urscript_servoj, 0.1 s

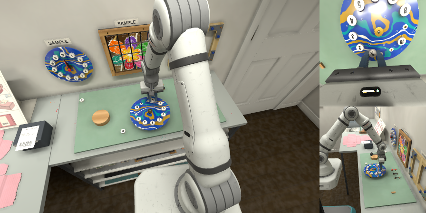R joints -14 36 111 -1 32 13, 545 115 82, 1 -1 -100, -2 100 -1, 22. Torso joints 525. Base. Head -7 53. Camera -3 141 748, 59 -7 -80, -12 -99 0
servoj([-0.2376, 0.6294, 1.9414, -0.0215, 0.5661, 0.2352])
rq_move(203)
set_torso([0.525])
set_base([0.000, 0.000, 0.0000])
set_head([-0.1185, 0.9298])

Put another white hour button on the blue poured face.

servoj([-0.3538, 0.6028, 1.9991, -0.0095, 0.5342, 0.5684])
rq_move(255)
set_base([0.000, 0.000, -0.0001])
set_head([-0.1174, 0.9293])
